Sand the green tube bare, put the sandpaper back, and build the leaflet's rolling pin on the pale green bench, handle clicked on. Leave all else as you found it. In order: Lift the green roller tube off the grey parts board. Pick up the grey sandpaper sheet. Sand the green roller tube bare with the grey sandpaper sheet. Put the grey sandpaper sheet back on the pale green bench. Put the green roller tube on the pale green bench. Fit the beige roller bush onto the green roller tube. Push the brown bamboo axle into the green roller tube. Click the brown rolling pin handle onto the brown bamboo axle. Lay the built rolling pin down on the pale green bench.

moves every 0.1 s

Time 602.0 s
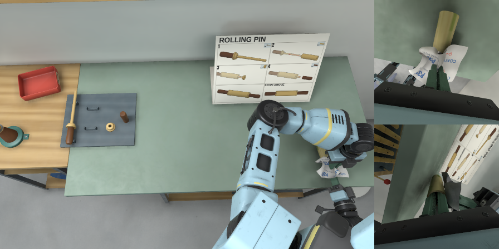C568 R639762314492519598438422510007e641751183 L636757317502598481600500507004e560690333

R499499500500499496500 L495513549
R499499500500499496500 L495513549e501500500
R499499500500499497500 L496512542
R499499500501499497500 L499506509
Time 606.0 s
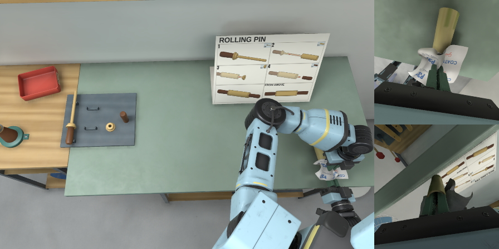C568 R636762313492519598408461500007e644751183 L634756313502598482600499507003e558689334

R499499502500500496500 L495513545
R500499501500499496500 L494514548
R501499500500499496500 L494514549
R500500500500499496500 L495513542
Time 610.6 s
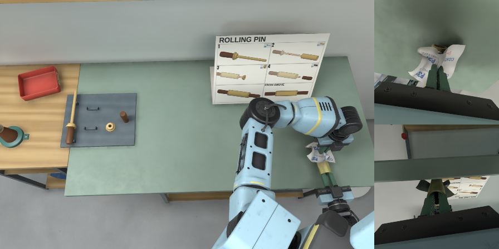C568 R633762313493519598402517490011e647751183 L629760332502598481600500507003e555689335

R499500500500499497500 L498507509
R499500499501499496500 L500500473e497499501
R499500499501499496500 L501497453e498498501
R499500500500499496500 L501496449e501500499
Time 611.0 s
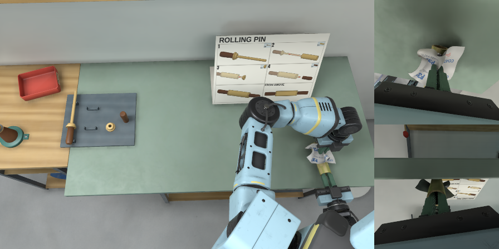C568 R633762313493519598403522489007e647751183 L629759327502598482600500508003e554688335

R499500502500498496500 L502496449e504502498
R500500502500498497500 L502497455e506502498
R500500502500499497500 L499503489
R499499502500499496500 L497509525
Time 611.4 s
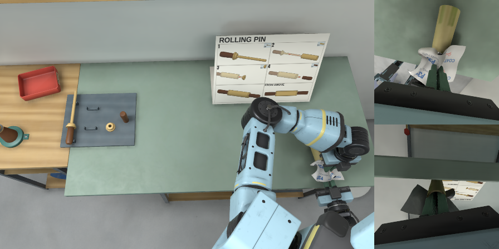C568 R633762313492518598405527488007e648750183 L630756312502598482600500507003e555688335

R499499502499499496500 L496513545
R499499501499499496500 L495514548
R499499500500499497500 L495514548
R499500500500499497500 L495513542
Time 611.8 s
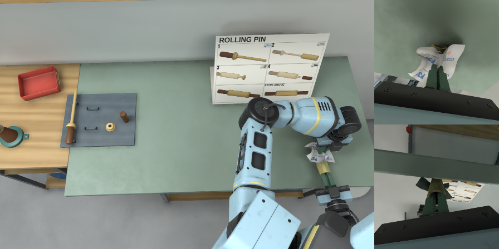C568 R632762313493519598407533486007e649750184 L629760332501598481600500507003e554689335

R499500500500499496500 L497507508
R499500500501499496500 L500501473e497499501
R499500500501499497500 L502497453e499498501
R499500500500499497500 L502496449
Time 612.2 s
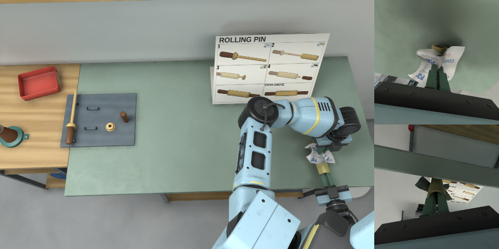C568 R632762313493519598409538486007e649750184 L629759327502598482600500508003e553688335

R500500501500499497500 L502496449
R500500501500499497500 L501497456
R499499501500499496500 L499503489
R499499501500499496500 L497509525
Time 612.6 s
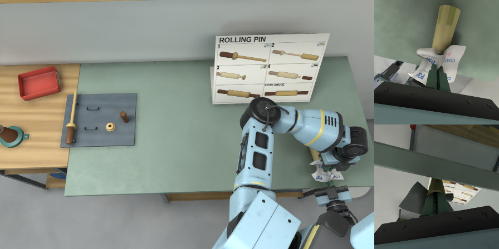C568 R632762313493519598411542485007e649750183 L630756311502598482600500507003e554689335

R499499502500499497500 L495512545
R500499501500499497500 L495513548
R500499500500499496500 L495513548
R500499499500499496500 L496512541e502500500
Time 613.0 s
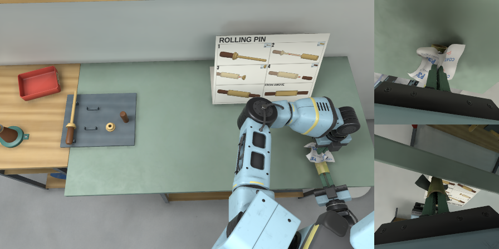C568 R631762313493519598414548484007e651750184 L628760332502598481600500507003e553689335

R500500499501499496500 L497507509
R500500499501499497500 L500500473
R499500500501500497500 L501496453
R499500500501500497500 L501496453
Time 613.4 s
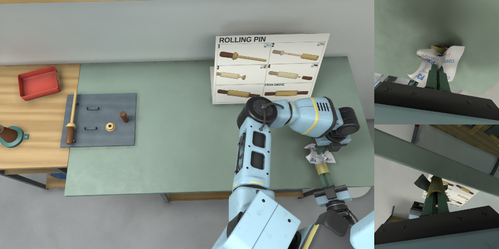C568 R631762313492519598417553483007e651750184 L628759326502598482600500508003e552689335

L500499469
R501499502500500499500
R501499502
hold
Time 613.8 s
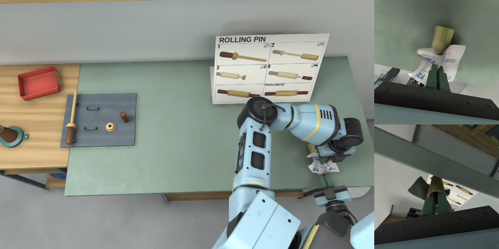C568 R631762313493519598418554483007e651750184 L628758319502598482600500508003e553689335

hold
hold
R500499501500500498500 L500501478
R499499501500500497500 L501498465
R499499501500499497500 L499502488
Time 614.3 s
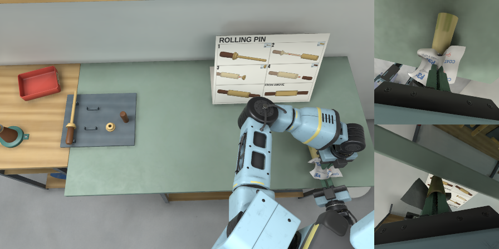C568 R631762313493519598419556483007e651750184 L629756312502598482600499508003e554689335

R500499501500499497500 L497509524e496499500
R499499502500499496500 L495512545e495499501
R499499501500500496500 L495513549e496501500
R499500500500500496500 L495514549e499503500
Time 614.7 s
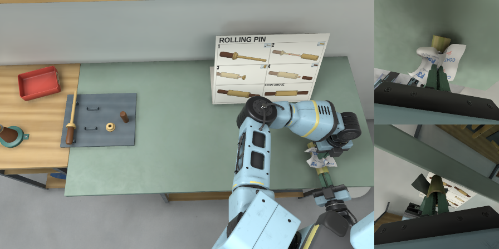C568 R630762313492519598422561482007e652750184 L627759327502598481600500507003e552688335

R500500500501499496500 L495512542
R500500499501499497500 L497506508
R500499500500499497500 L500500473
R500499500500500496500 L502496454
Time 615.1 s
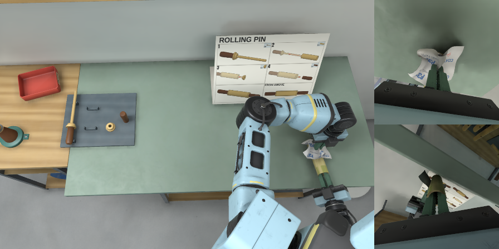C568 R630762313492520598426565481007e653750185 L627760332502598481600500508004e552689335

R500500500501500496500 L501495449
R500500501501499497500 L501495449
R500499501500499497500 L501496457e507500498
R499499501500499496500 L499502490e502499499
